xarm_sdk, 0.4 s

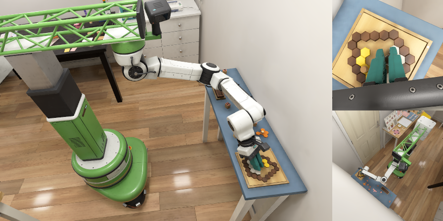R 821 -387 44, 37 -44 -82, -77 -64 0, 11. Base. Camera 497 -766 834, -5 69 -73, 99 -4 -10
arm.set_servo_cartesian([820.8, -387.5, 43.9, -180.0, -34.9, -50.2])
arm.set_gripper_position(100)
base.move(0.0, 0.0, 0.0)

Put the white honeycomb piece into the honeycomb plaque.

arm.set_servo_cartesian([821.3, -387.4, 34.2, -180.0, -34.8, -50.1])
arm.set_gripper_position(1)
base.move(0.0, -0.2, 0.0)
